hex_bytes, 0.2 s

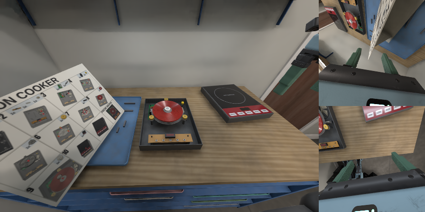R 380 150 250, 0 100 0, 99 0 13, 110. L -428 111 236, 52 69 51, -85 49 19, 60. Base. Camera 1304, 0 65 76, 100 0 0

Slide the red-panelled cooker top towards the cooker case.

8008008008008008000008008008008008008007577FE7E2801
